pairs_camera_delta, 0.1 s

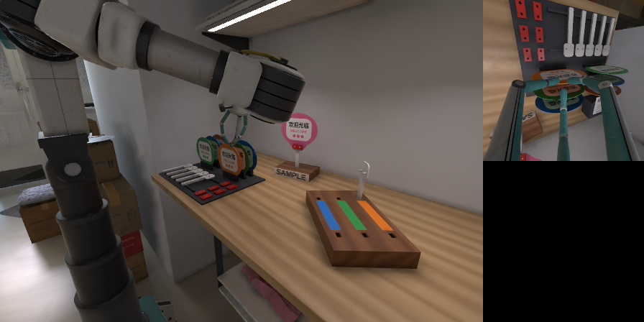R -42 -74 915, -22 77 61, -15 -64 75, 19, tips 0 -16 199, 14 8 199, -14 8 199. Base. Camera 1209, -4 -95 -31

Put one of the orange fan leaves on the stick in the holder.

position x=+1 y=+16 z=+6 rotation rx=+0.0 ry=+0.1 rz=-0.1 grip=+1 index index_x=+0 index_y=+0 index_z=+0 middle middle_x=-1 middle_y=+0 middle_z=+1 | base forward=+0 left=+0 turn_left=+0.0
